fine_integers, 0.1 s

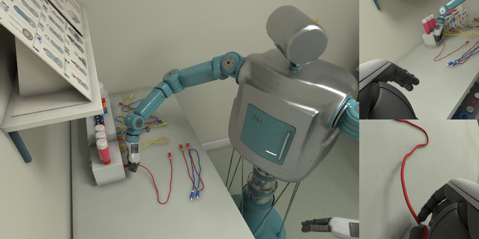R 505 -419 46, 27 -32 -91, 39 90 -21, 4, tips 18 34 106, 18 61 107, 7 44 68. L 292 327 250, -18 -34 -92, -64 75 -15, 96, tips 15 12 123, 21 -106 124, 4 -106 125. Base. Camera 854 321 978, -51 -57 -64, -74 67 0
50534,-41930,4645,5050,27373,-3943,389,1770,3365,10568,1814,6069,10724,663,4439,6816,29169,32730,25036,9364,-26697,3784,9600,1519,1197,12310,2120,-10567,12424,409,-10621,12529,0,0,0

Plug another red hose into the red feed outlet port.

50498,-41962,4634,5037,27367,-3957,1431,1770,2665,10668,1714,6669,10824,663,4439,7316,29172,32730,25003,9364,-26695,3783,9600,1519,1197,12310,2120,-10567,12424,409,-10621,12529,19,-9,3
